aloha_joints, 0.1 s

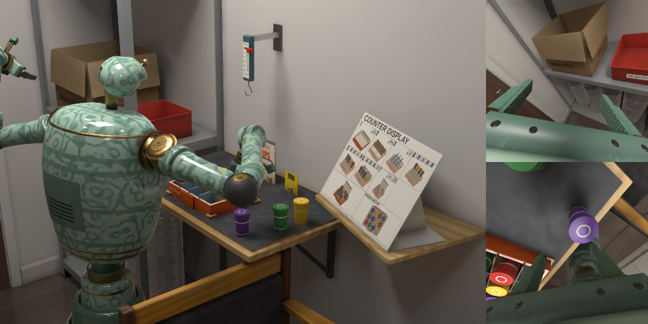R joints 131 101 -113 138 -116 121 -123, 269 -359 127, -11 20 -97, -85 -53 -2, 73. L joints 143 119 -52 115 131 -132 20, 184 631 423, 82 41 -40, 16 -83 -53, 110. Torso joints 303. Base. Camera -1296 -1654 1033, 72 59 -36, 63 -78 -1
[2.502, 2.077, -0.903, 2.010, 2.289, -2.303, 0.343, 1.00, 2.285, 1.764, -1.964, 2.406, -2.017, 2.117, -2.147, 0.66, 0.303, 0.000, 0.000, 0.000]

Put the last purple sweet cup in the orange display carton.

[2.503, 2.077, -0.904, 2.011, 2.287, -2.303, 0.344, 1.00, 2.213, 1.867, -1.891, 2.315, -2.035, 2.252, -2.382, 0.66, 0.303, 0.000, 0.000, 0.000]
